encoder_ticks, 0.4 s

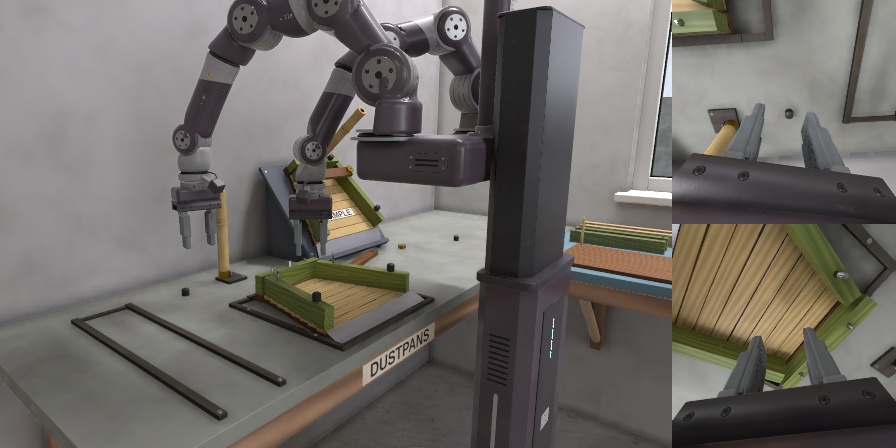R joints -59 37 55 58 0 29 104, 279 169 115, 0 1 -100, 70 71 0, 44. L joints 22 37 47 67 1 29 -37, 456 344 139, 1 0 -100, 24 97 0, 44. Torso joints 830. Base. Camera -445 914 388, 64 -74 -20, -75 -66 0
1376,2472,2676,2709,2048,2380,3228,44,2298,2467,2580,2812,2059,2376,1631,44,830,0,0,2048

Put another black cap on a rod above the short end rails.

1376,2471,2676,2710,2047,2379,3229,44,2298,2466,2581,2812,2059,2376,1631,44,830,11,-8,2048
